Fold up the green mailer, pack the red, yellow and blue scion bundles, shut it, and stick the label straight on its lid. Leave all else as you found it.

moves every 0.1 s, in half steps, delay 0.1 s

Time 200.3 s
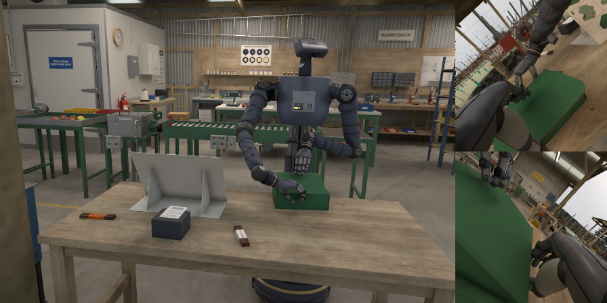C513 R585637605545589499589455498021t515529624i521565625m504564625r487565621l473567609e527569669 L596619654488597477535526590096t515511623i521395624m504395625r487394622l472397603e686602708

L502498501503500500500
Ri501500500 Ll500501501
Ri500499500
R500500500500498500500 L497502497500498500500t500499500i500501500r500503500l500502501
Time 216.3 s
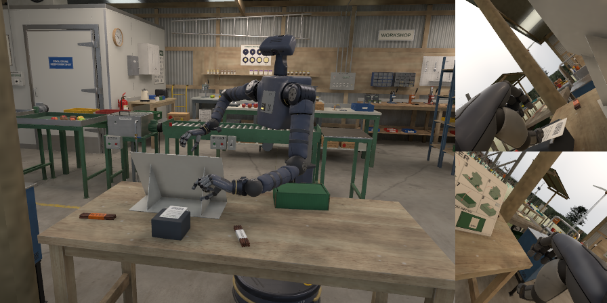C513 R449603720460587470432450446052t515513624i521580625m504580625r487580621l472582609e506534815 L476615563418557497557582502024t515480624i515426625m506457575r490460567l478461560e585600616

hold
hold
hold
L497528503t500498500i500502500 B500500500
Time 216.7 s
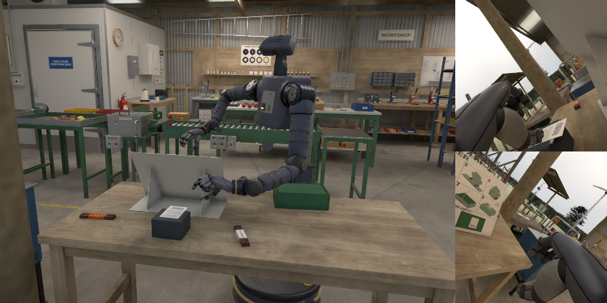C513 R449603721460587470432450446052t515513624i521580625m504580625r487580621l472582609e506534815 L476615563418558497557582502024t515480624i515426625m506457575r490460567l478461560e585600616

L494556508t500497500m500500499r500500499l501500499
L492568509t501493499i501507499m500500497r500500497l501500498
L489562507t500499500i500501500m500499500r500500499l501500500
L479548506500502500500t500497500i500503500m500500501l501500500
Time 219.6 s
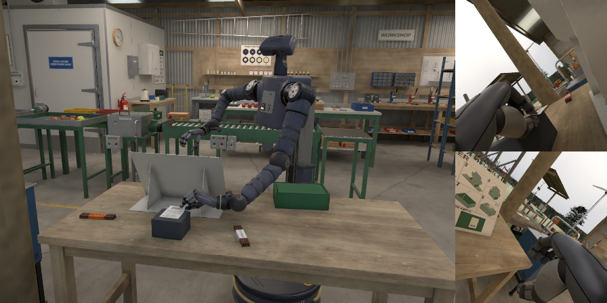C513 R449603721460587470432450446052t515513624i521580625m504580625r487580621l472582609e506534815 L461631565418557498557582501000t515458623i516446626m506456571r490460563l479461557e564595615

Lm500500497l500500498
Lm500500497r500500497l500500498
L503504500m500500497l500500498
L503492500m500500497r500499497l500499498
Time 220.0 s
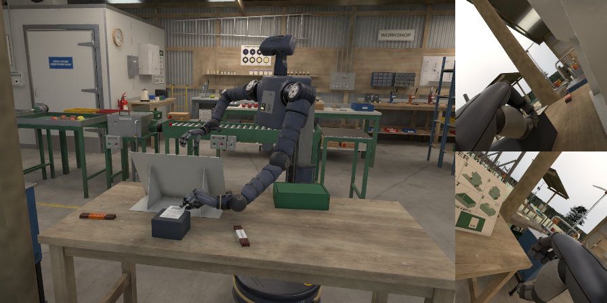C513 R449603721460587470432450446052t515513624i521580625m504580625r487580621l472582609e506534815 L461631565418557498557582501000t515458623i516446626m506456568r490460560l479460554e564595615

L506478500m500500497l500499498
L508468499i502513495m500500497
L510462501i502512495m500499498r500499499l500499499
L512458502
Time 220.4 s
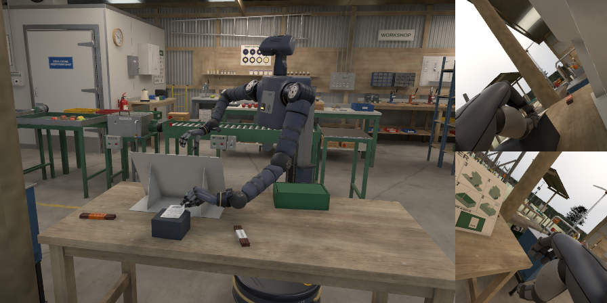C513 R448603721461587470432450446052t515513624i521580625m504580625r487580621l472582609e506534815 L461628565418558498557582502000t515458623i516448626m506456564r490459557l479459552e567596616

L513452500e535508498
L518448500r499499499e545508491
L520448501e546504486
L513466503
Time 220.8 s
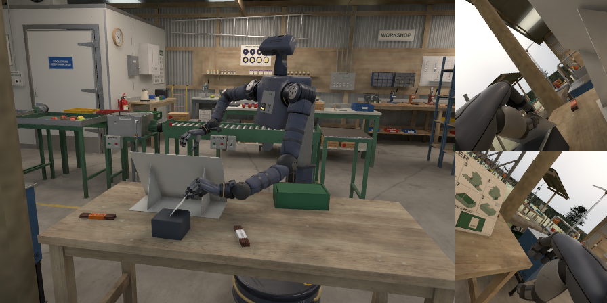C513 R448603721461587470432450446052t515513624i521580625m504580625r487580621l472582609e506534815 L465616565418558497558582502000t515458623i516448626m506455563r490458556l478459551e577598615

L504488501
hold
hold
hold
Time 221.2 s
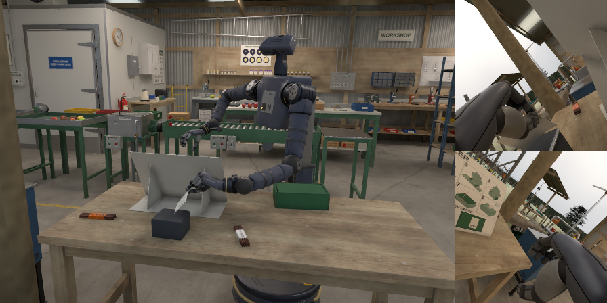C513 R449603721460587470432450446052t515513624i521580625m504580625r487580621l472582609e506534815 L466613565418557497557582502000t515458623i516448626m506455563r490458556l478459551e578598614

hold
L500460500
L500422500
L500408500
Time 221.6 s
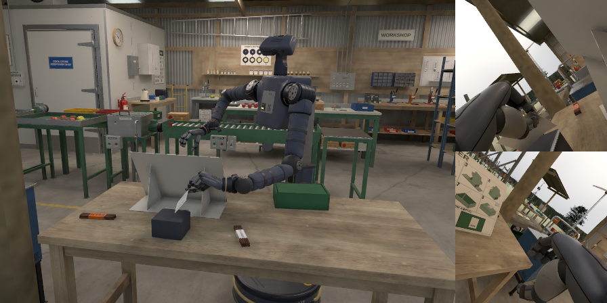C513 R449603721460587470432450446052t515513624i521580625m504580625r487580621l472582609e506534815 L466607565418557497557582502000t515458623i516448626m506455563r490458556l478459551e581598612

L502410501
L504410508500502500500
L506414518502504501500
L512422536502510501500
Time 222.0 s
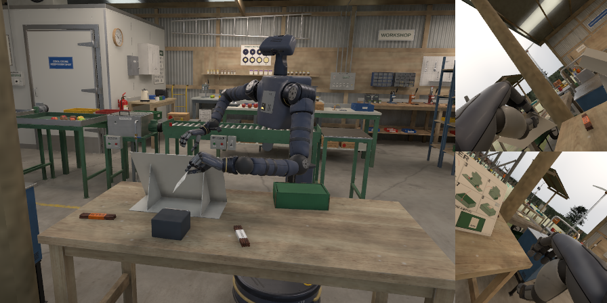C513 R449603721460587470432450446052t515513624i521580625m504580625r487580621l472582609e506534815 L466588566418558498558582501000t515458623i516448626m506455563r490458556l478459551e586595603

L518428557502516501500
L522432573502518504500
L524434580502520504500
L524436580502522504500
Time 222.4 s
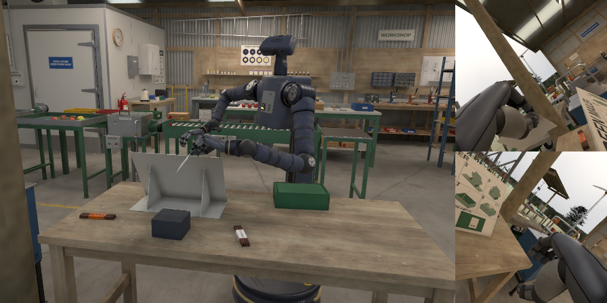C513 R449603721460587470432450446052t515513624i521580625m504580625r487580621l472582609e506534815 L470574577418556506556583496000t515458623i516448626m506455563r490458556l478459551e591593601

L524438580502522504500
L524446580500522503500
L522456579502522501500
L524470577503520503500
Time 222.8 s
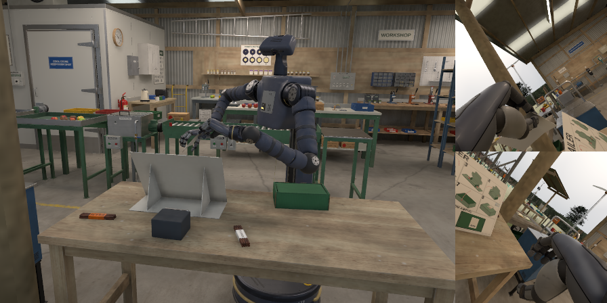C513 R449603721460587470432450446052t515513624i521580625m504580625r487580621l472582609e506534815 L476559597419554521553584487000t515458623i516448626m506455563r490458556l478459551e594592598

L523482575502520504500
L521498575502520504500
L520514572502520501500
L520528569502518501500
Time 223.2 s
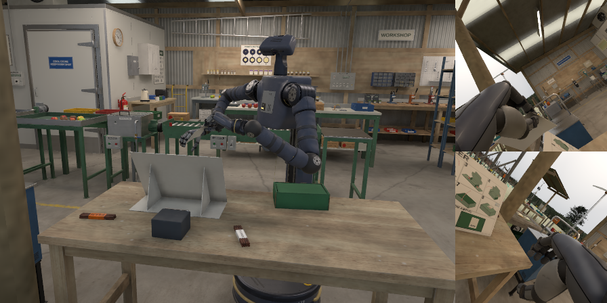C513 R449603721460587470432450446052t515513624i521580625m504580625r487580621l472582609e506534815 L481557614421552533549585481000t515458623i516448626m506455563r490458556l478459551e597593601

L520542569502518504500
L519556568502518504500
L518570565500518503500
L517578564500516503500
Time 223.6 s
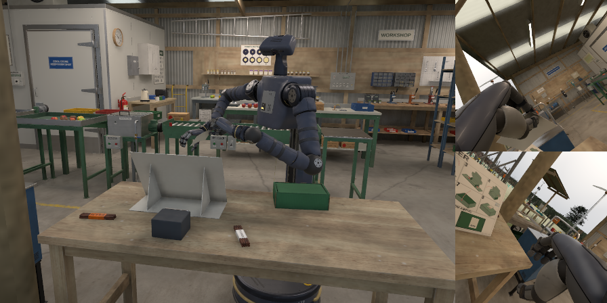C513 R449603721460587470432450446052t515513624i521580625m504580625r487580621l472582609e506534815 L485567629426550544544586476000t515458623i516448626m506455563r490458556l478459551e602597611

L518582565502516501500
L518584565502518501500
L518586562500518503500
L518586562500516503500
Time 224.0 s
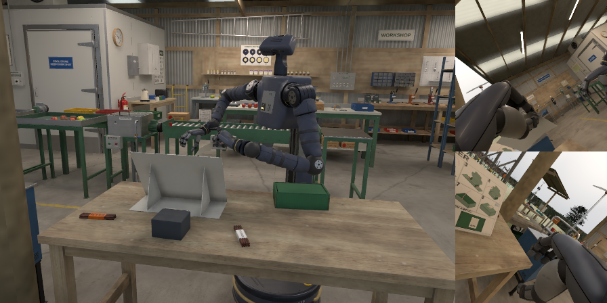C513 R449603721460587470432450446052t515513624i521580625m504580625r487580621l472582609e506534815 L490585644431549554539587471000t515458623i516448626m506455563r490458556l478459551e606600623

L518584562502516501500
L518584565500518500500
L517580561499516502500e499502507
L510548537e501500490
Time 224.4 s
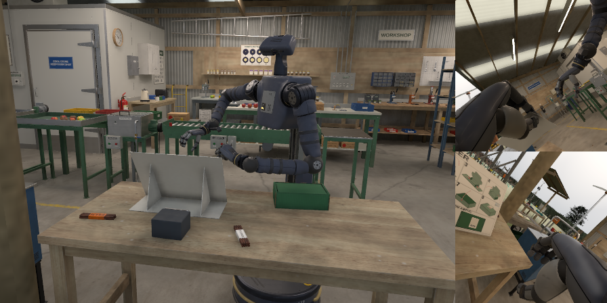C513 R449603721460587470432450446052t515513624i521580625m504580625r487580621l472582609e506534815 L494601657436547561535588468000t515458623i516448626m506455563r490458556l478459551e607601630

L504516508500504500500
Lt502492498r500499499
hold
L500500500
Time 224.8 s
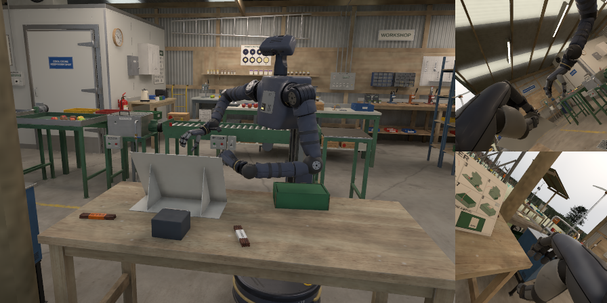C513 R449603721460587470432450446052t515513624i521580625m504580625r487580621l472582609e506534815 L495608661439547564532588466000t515458623i516448626m506455563r490457556l478459551e607601629

B498500505
B495500514
B492500524
R503498497 B488500534
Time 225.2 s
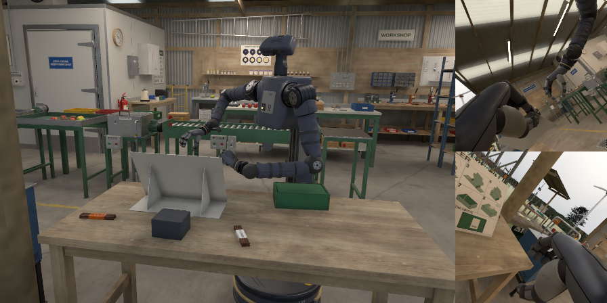C513 R449603718461587468433450445052t515513624i521580625m504580625r487580621l472582609e503534813 L497608660437547562533588467000t515458623i516448626m506455563r490457556l478459551e612601631

B485499543
B482499551
L501500498500498500500 B479499557
L501500498 B477499563
